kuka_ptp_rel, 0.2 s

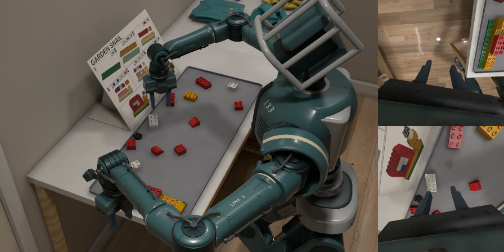R joints 88 44 -96 85 -90 83 -80, 522 -249 96, -1 0 -100, -85 -52 0, 46. L joints 94 61 -96 101 91 -88 13, 461 316 141, 0 1 -100, -45 -89 -1, 46. Torso joints 357. Base. Camera 73 1073 1188, 19 -73 -65, -97 -25 -1

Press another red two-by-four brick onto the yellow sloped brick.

R: PTP_REL {A1 -1.16, A2 5.14, A3 -0.07, A4 -2.49, A5 -0.14, A6 -1.28, A7 -0.22}
L: PTP_REL {A1 -0.03, A2 0.00, A3 0.00, A4 0.07, A5 -0.04, A6 0.02, A7 0.07}
